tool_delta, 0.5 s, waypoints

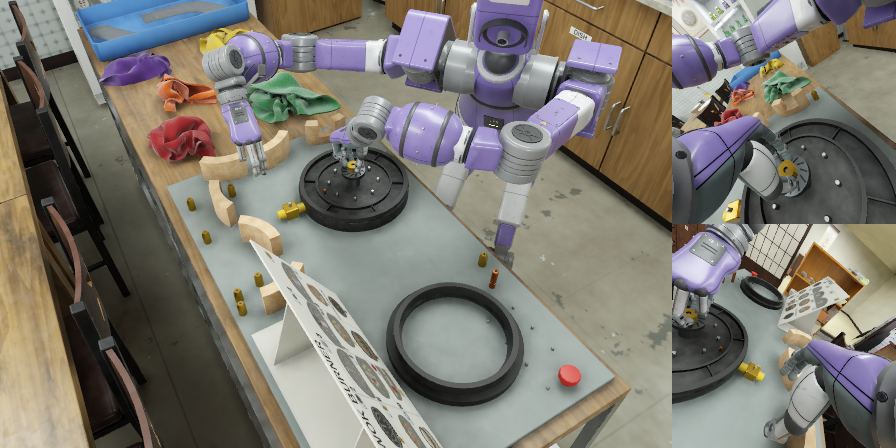R -223 824 991, 0 100 0, 33 0 -94, 68, tips 15 5 124, 24 88 126, 6 88 125, -10 40 66. L 2 863 1008, 2 100 -1, 57 -2 -82, 19, tips 16 -30 124, 24 -64 125, 6 -64 124, -10 -42 56. Base. Camera 967, -3 73 69, 100 4 0

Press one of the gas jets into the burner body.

R500500500500500500501t500501500i500500500m500500500r500500499 L500499500500499483506t499503500i500497500m500496500r500500500 B500500500
